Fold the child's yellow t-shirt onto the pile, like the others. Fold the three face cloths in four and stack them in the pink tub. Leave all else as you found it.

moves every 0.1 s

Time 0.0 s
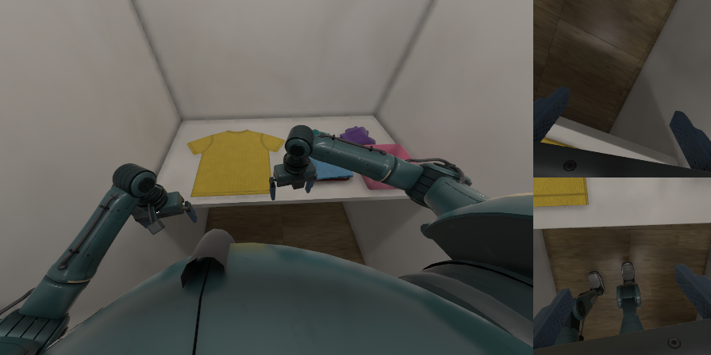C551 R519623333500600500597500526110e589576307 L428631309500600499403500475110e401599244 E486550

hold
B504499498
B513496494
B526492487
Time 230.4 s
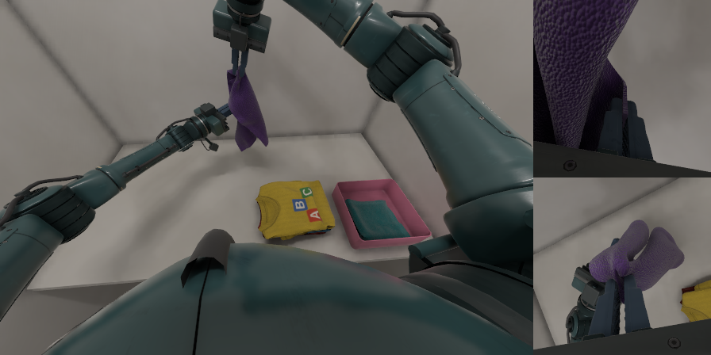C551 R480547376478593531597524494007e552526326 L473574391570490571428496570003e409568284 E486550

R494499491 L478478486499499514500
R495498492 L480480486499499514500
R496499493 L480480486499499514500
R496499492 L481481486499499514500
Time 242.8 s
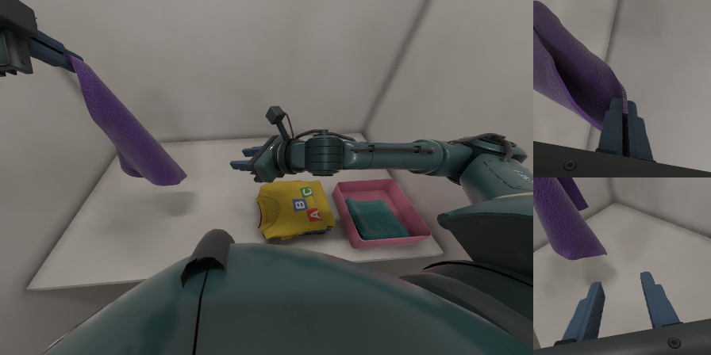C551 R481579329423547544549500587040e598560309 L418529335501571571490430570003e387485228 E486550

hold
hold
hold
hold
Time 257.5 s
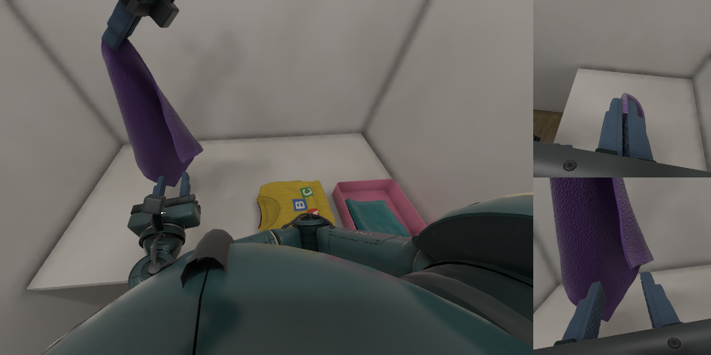C551 R446580315476507597597500524040e525599288 L432523342423562486495516599003e444489281 E486550

hold
hold
hold
hold
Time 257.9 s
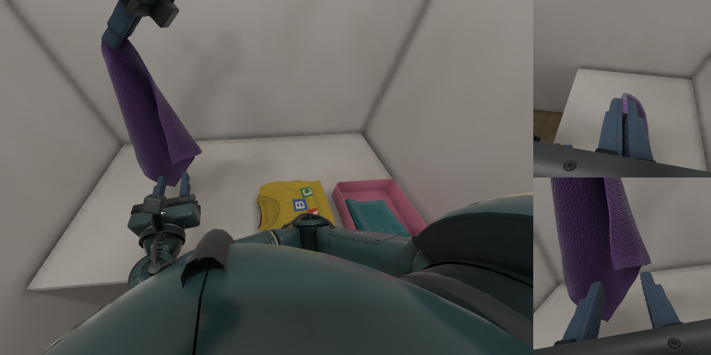C551 R446580315476507597597500524040e525599288 L432523342423562486495516599003e444489281 E486550

hold
hold
hold
hold
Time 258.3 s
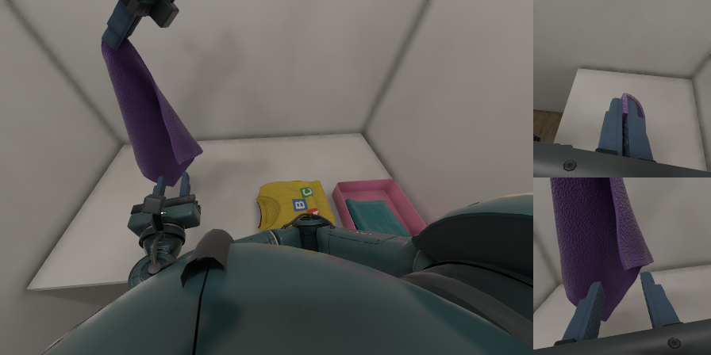C551 R446580315476507597597500524040e525599288 L432523342423562486495516599003e444489281 E486550

hold
hold
hold
hold
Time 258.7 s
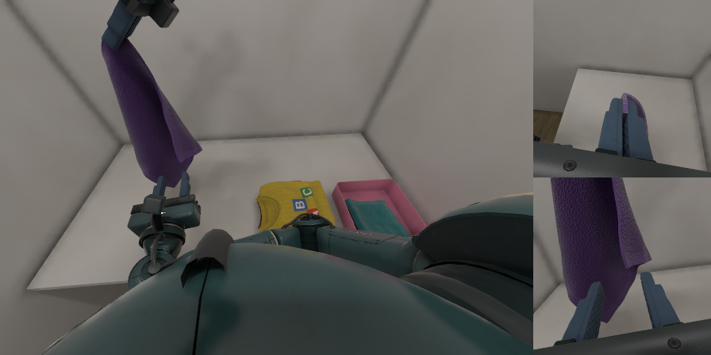C551 R446580315476507597597500524040e525599288 L432523342423562486495516599003e444489281 E486550

hold
hold
hold
hold
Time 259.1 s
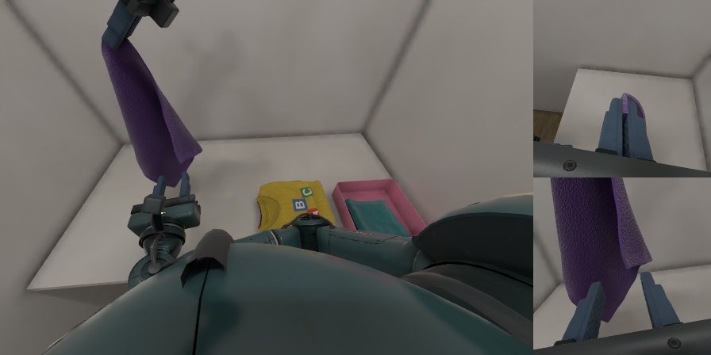C551 R446580315476507597597500524040e525599288 L432523342423562486495516599003e444489281 E486550

hold
hold
hold
hold
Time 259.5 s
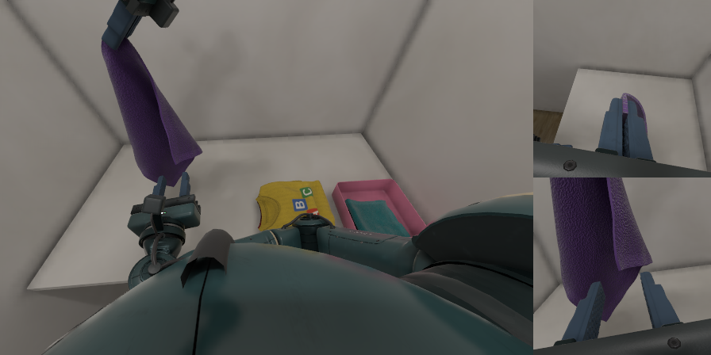C551 R446580315476507597597500524040e525599288 L432523342423562486495516599003e444489281 E486550

hold
R500500501
R499501507
R498501513
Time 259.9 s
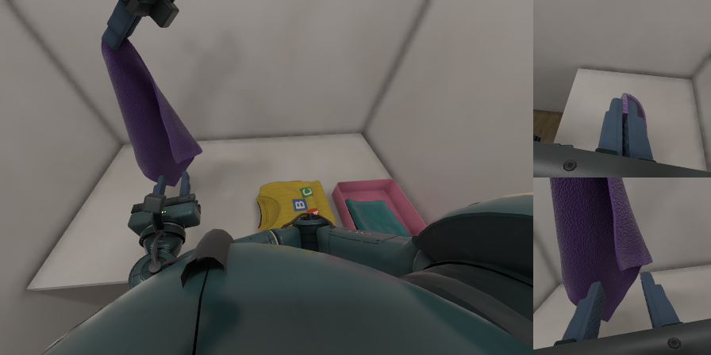C551 R445580316476507597597500524040e525599288 L432523342423562486495516599003e444489281 E486550

R497501516
R497501515500500500497
R497501515
R497501515
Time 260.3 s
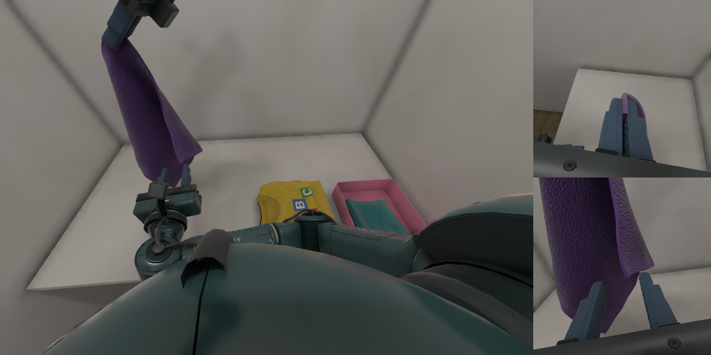C551 R444580323477507597597500524037e526598290 L432523342423562486495516599003e444489281 E486550

R497501516
R498501516
R498501516
R497502515e501495507
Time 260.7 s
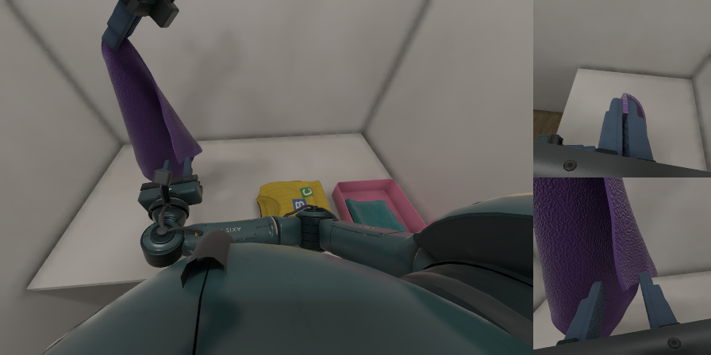C551 R443581330476507597597500524037e527597292 L432523342423562486495516599003e444489281 E486550

R497501515
R498501514
R499501509
hold
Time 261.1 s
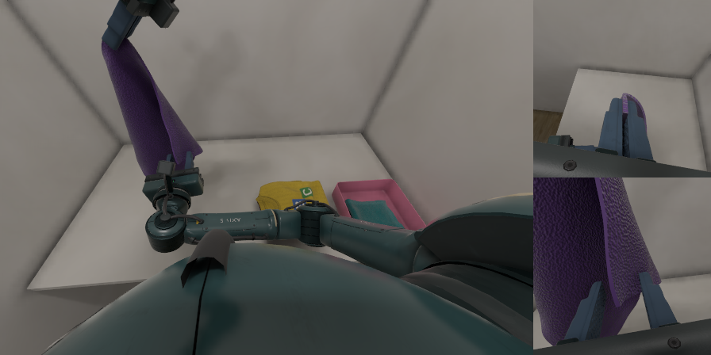C551 R442581335476507597597500524037e527595294 L432523342423562486495516599003e444489281 E486550

hold
hold
hold
hold
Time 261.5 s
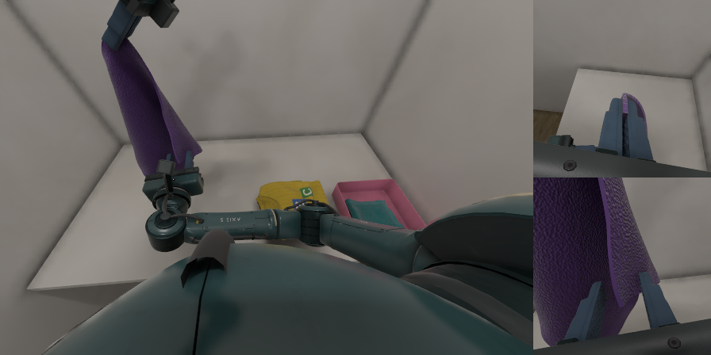C551 R442581335476507597597500524037e527595294 L432523342423562486495516599003e444489281 E486550

hold
R500501499
hold
hold
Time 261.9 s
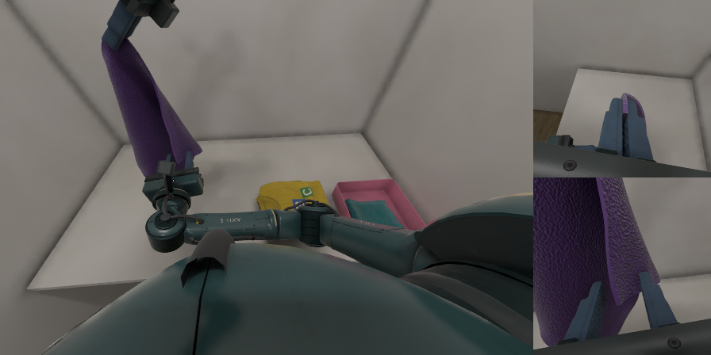C551 R442581335476507597597500524037e527595294 L432523342423562486495516599003e444489281 E486550

hold
R499500500500500500487
hold
hold
hold
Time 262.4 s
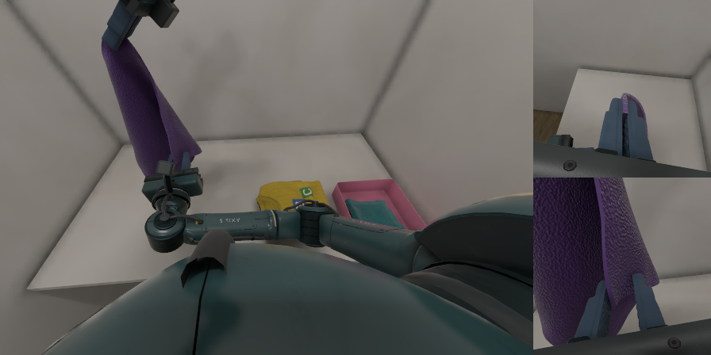C551 R442581335476507597597500524024e527595294 L432523342423562486495516599003e444489281 E486550

R499500500500500500490
hold
R499500500500500500497
R500500500
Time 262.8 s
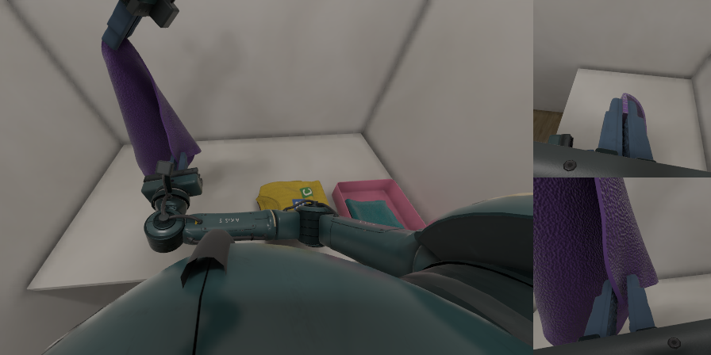C551 R441581335476507597597500524012e526595294 L432523342423562486495516599003e444489281 E486550

hold
hold
R500500500500500500494
R500500500500500500494
